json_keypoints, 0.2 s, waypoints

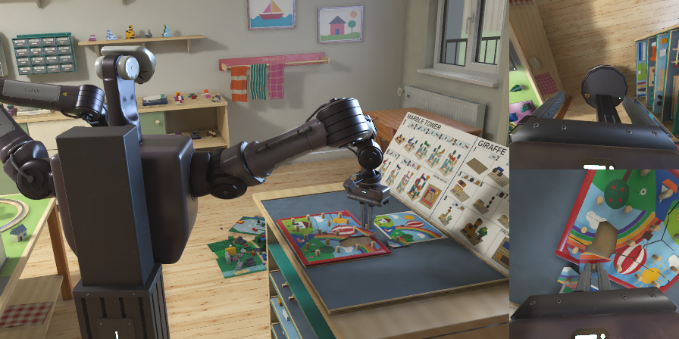R 265 -600 73, 0 0 -100, 66 75 0, 11. L 283 138 205, 0 0 -100, 0 -100 0, 110. Base. Camera -983 -361 667, 95 6 -32, 5 -100 -4
{"right": {"points": [265.1, -599.5, 192.6, 255.2, -611.5, 72.6, 275.7, -588.5, 72.6]}, "left": {"points": [282.8, 138.0, 325.0, 282.6, 73.1, 205.0, 282.6, 203.1, 205.1]}, "base": [0.0, 0.0, 0.000]}

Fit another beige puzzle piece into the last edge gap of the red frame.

{"right": {"points": [264.6, -592.4, 183.8, 257.5, -599.0, 63.7, 272.4, -585.7, 63.8]}, "left": {"points": [282.9, 138.1, 324.8, 282.8, 73.2, 204.7, 282.8, 203.2, 204.8]}}
